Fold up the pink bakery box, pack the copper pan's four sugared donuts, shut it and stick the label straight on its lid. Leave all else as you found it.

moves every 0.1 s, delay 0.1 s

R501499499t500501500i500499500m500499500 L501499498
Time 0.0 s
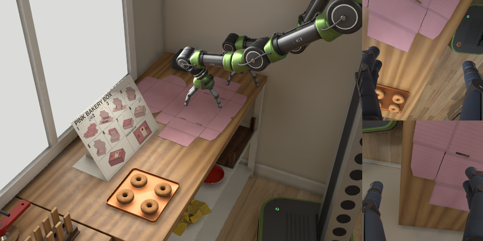C538 R584827756500600500402500519126t500425646i512574647m488574647e635742713 L528800674500600500598500481126t500575645i512426647m488426647e578714631

R487500498499505506500t500505500i500495500m500495500 L493495494504494502500
R464501497497513514500 L480489487510485505500
R444497494495521520500t500504500i500496500m500496500 L469484480515476508500
R434491491493526522500i500501500m500501500 L463481477518472510500
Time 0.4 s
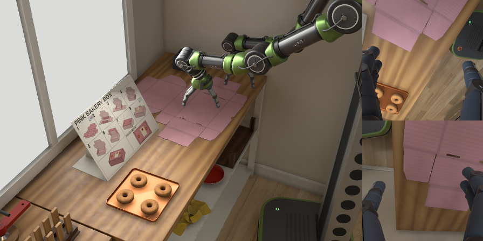C538 R577827755492600498404492526122t500430646i512569647m488569647e634742714 L525799672497600505599504490126t500575645i512426647m488426647e579717628

R432483487490529522500t500508502i500494501m500494501 L462480477519470511500
R433476485488531520500t500503500i500496500m500496500 L462481478520470511500
R435471484486531519500t500503499 L464481479519470511500
R436467483485532517500t500500499 L464482479519470511500
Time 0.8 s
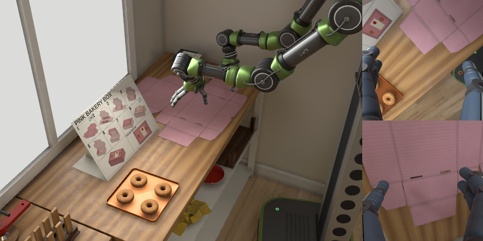C538 R554822752468595496421476557112t500435647i512564647m488564647e628740718 L511793666481595523596513526126t500575645i512426647m488426647e584726615

R437465481484532516500t500510501i500493501m500493501 L465482480519470511500
R438463480484532516500t500503500i500497500m500497500 L465483480520470511500
R439462479483531515500t500504500 L465483480520470512500
R440461478483531515500t500509501i500493501m500493501 L465483480520469512500
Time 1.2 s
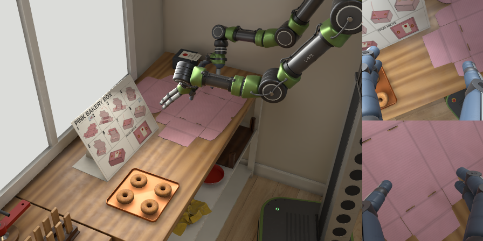C538 R533811746450586495451476584103t500440646i512560648m488560648e625738719 L499787660461586532580514559126t500575645i512426647m488426647e589732606

R440460478483531515500t500500499i500501500m500501500 L465482480519469511500
R440460478483531514500t500505500i500496500m500496500 L464482480519470511500
R440459478483531513500t500498499i500500499m500500499 L463482480519470511500
R441458477483531513500i500499499m500499499 L462482480519470512500
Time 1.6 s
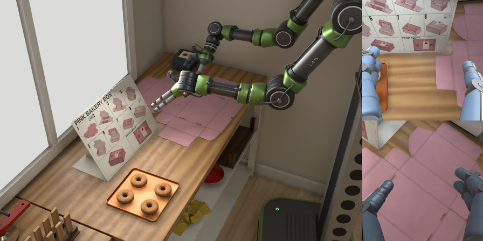C538 R513799740436577500487488598096t500444646i512558648m488558648e622738717 L486781654439573532553507584126t500575645i512426647m488426647e594736600

R442457477482531512500t500500499i500498499m500498499 L464483482518472511500
R443456476482531512500t500501500i500501500m500501500 L470486484515477509500
R450459478483528511500t500510501i500494501m500494501 L480490488510484506500
R459465481486524509500t500502500i500497500m500497500
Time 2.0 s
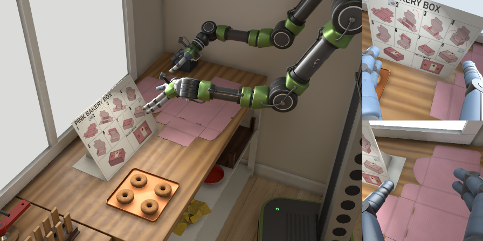C538 R493785733429569510522508597095t500444646i512557647m488557647e618736714 L474776648424560524526493596126t500575645i512426647m488426647e597737599

R472476487490517507500t500506500i500495500m500495500
R485486492t500513499i500489500m500489500
Rt500497499i500500499m500500499
L501499500
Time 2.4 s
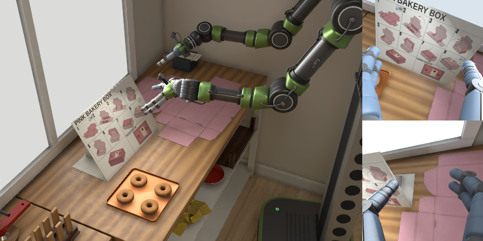C538 R484778729426566516538520590076t500455646i512548647m488548647e615735711 L472775647422558522521491597126t500575645i512426647m488426647e597737599

hold
Rt500496500i500503500m500503500
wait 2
R502499499 L502498500
hold
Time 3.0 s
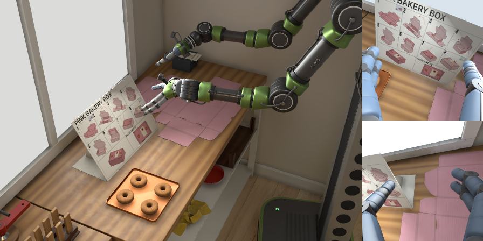C538 R484778729426565516538521590090t500446645i512553647m488553647e615735711 L472775647421558522521491597126t500575645i512426647m488426647e597737599

R502498499 L502498500
hold
hold
hold
B500499498
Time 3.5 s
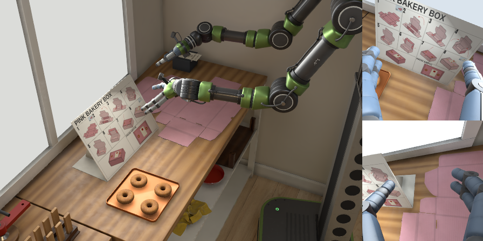C538 R484777729426565516538521590090t500446645i512553647m488553647e615735711 L472775647421558522521491597126t500575645i512426647m488426647e597737599

B497494488
B492486472
B487478455
B483473443
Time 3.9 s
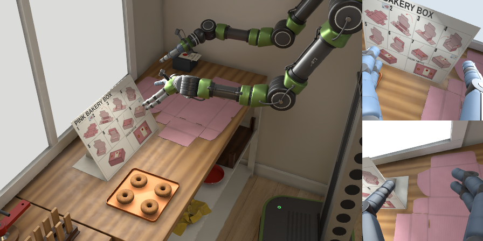C538 R491778741427566521543520588090t500446645i512553647m488553647e620736715 L475775660423558527527490596126t500575645i512426647m488426647e598737604

B482471439
B483472442
B486477452
R498499495 B491485468
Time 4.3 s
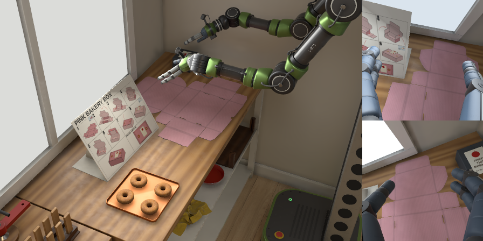C538 R523777783431565532558521579090t500446645i512553647m488553647e643736732 L493774706428558539543492590126t500575645i512426647m488426647e602738626

B497494486
hold
hold
hold
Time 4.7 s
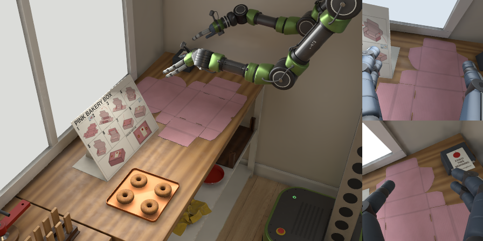C538 R530777789433565535561521577090t500446645i512553647m488553647e651735737 L497775713430558542546491588126t500575645i512426647m488426647e604737634

hold
hold
hold
hold
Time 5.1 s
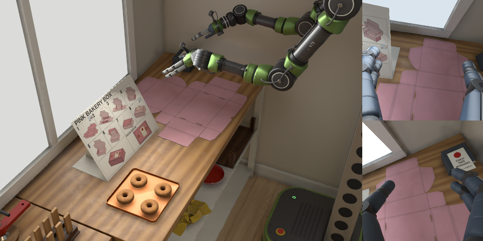C538 R530777790433565535561521577090t500446645i512553647m488553647e651736737 L497775714430558543547491588126t500575645i512426647m488426647e604738633

hold
hold
hold
hold
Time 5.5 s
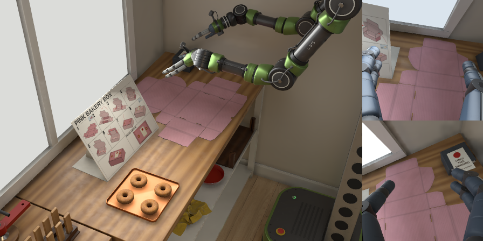C538 R530778789433565535561521577090t500446645i512553647m488553647e651735737 L497775714430558542546491588126t500575645i512426647m488426647e604737634

hold
hold
R501502500 L501502500
R501507499e497506501 L500507499e497506501
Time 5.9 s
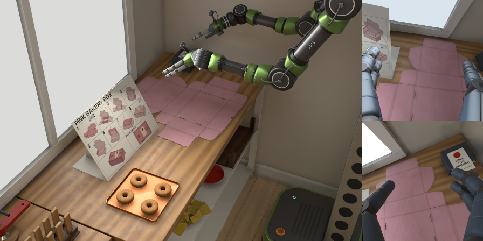C538 R530777789433565535561521577090t500446645i512553647m488553647e651736737 L497775714430558542546491588126t500575645i512426647m488426647e604737633

R500513499e498513501 L500513499e498513501
R501520499e498521501 L501520499e498521501
R501525499e498524501 L501525499e498524501
R501531499e497525502 L501531500e498526501
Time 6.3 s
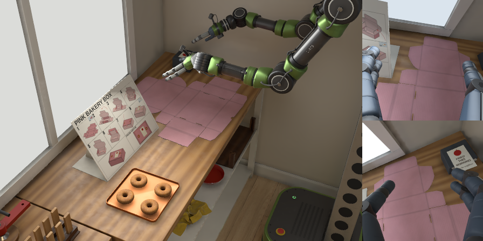C538 R530782789433565535561521577090t500446645i512553647m488553647e651739737 L497780714430558542546491588126t500575645i512426647m488426647e604741634

R501532499e497526502 L501532500e498526501
R501530499e497526502 L501530500e498527501
R501527500e498526501 L501528499e498527501
R501526500e498526501 L501527499e498527501
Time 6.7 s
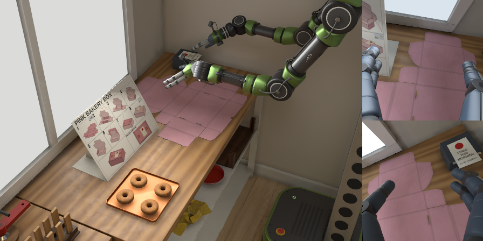C538 R530793789433565535561521577090t500446645i512553647m488553647e651748737 L497790714430558542546491588126t500575645i512426647m488426647e604750634

R501525500e498526501 L501526499e498527501
R501526499e498526501 L502526499e498527501
R501525499e498526501 L501525499e498527501
R501526499e498526501 L501526499e498527501
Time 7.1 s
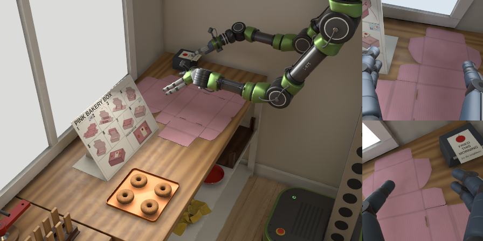C538 R530802790433565535561521577090t500446645i512553647m488553647e651757737 L497799714430558542546491588126t500575645i512426647m488426647e604759634

R501526499e498526501 L501527499e498527501
R501527499e498526501 L501527500e498526501
R501525499e498526501 L501525500e498526501
R501526499e498526501 L501526500e498526501
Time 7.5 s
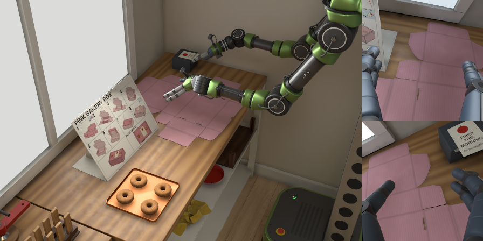C538 R530811789433565535561521577090t500446645i512553647m488553647e651766737 L497808714430558542546491588126t500575645i512426647m488426647e604768634

R501526500e498526501 L501525499e498526501
R501526500e498526501 L501526499e498526501
R501526500e498526501 L501526499e498526501
R501525499e498526501 L501526499e498526501
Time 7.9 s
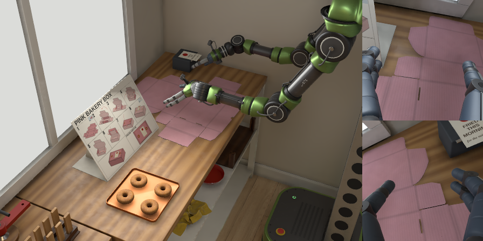C538 R530820789433565535561521577090t500446645i512553647m488553647e651775737 L497817714430558543546491588126t500575645i512426647m488426647e604777634

R501525499e498526501 L501525499e498526501
R501522499e498526501 L501522499e498526501
R501517499e499524501 L501517500e499524501
R501510499e499516501 L501511500e498516501
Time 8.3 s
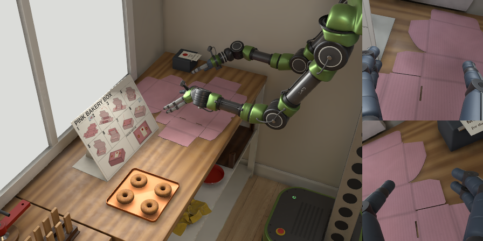C538 R530828789433565535561521577090t500446645i512553647m488553647e651783737 L497825714430558543546491588126t500575645i512426647m488426647e604785634

hold
hold
hold
hold
R500514500 L491516501
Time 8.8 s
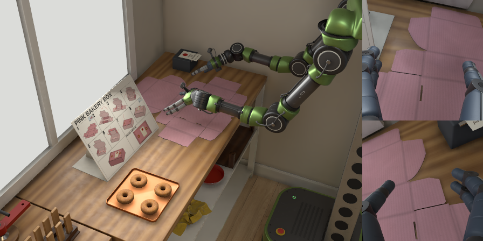C538 R530830789433565535561521577090t500446645i512553647m488553647e651788737 L497827714430558543546491588126t500575645i512426647m488426647e604790634

R500526500 L482531502
R500534500 L479542502
R500533500 L482542502500499501500
R501529500 L490536501
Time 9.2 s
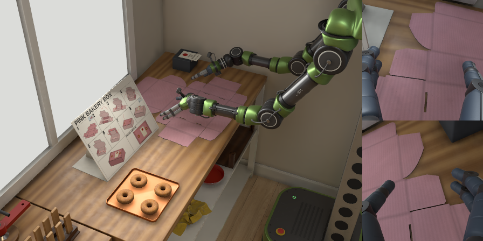C538 R530837790433565535561521577090t500446645i512553647m488553647e650787738 L492837715430558543547491588126t500575645i512426647m488426647e598787636

R503524498 L498528500
R507515490 L506518499500500500500
R511507481 L512509499
R516507476 L517504495
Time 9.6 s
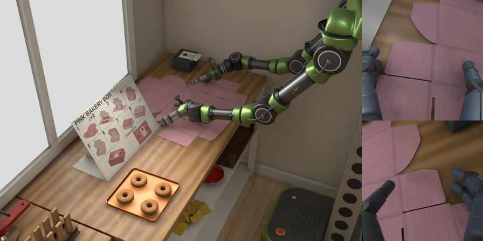C538 R530843789433565536561520577090t500446645i512553647m488553647e649786739 L490845715429557542546492588126t500575645i512426647m488426646e593783639

R519506477 L522504491
R524506479m500501500 L528503484501499499500
R530506478497499500500 L533503480501498498500
R534506476497499500500 L537503476m500502501
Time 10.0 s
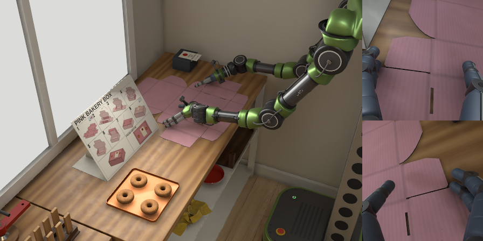C538 R536844782433564537560519577089t500446645i512553647m488551646e655790733 L497845712429556542546493588126t500575645i512426647m488425646e599787636

R536506475497499500500m500503500 L538503475501498498500
R535506475 L539503475502498498500
R535506475497499500500m500504500 L538503475502497498500
R535506475m500505500 L538503475
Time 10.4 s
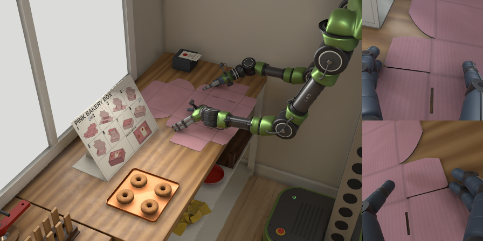C538 R546844775432564535559519578089t500446645i512553647m488551646e666795727 L508845704428557541545493589126t500575645i512426647m488426647e613794628

R535506475497499500500 L539503475
R535506475497499500500m500506500 L539503475502498498500
R535506475 L538503475
R532506477497499499500 L534503477502498498500
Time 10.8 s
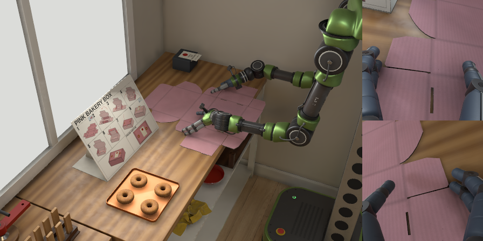C538 R556844768431564534558519579089t500446645i512553647m488551646e677798720 L520845696428557540544493590126t500575645i512426647m488426647e626797621

R527506481m500506500 L529503481501498498500
R521506485 L522503486
R515505489497500500500m500506500 L516502490
R509498495m500506500 L508495493
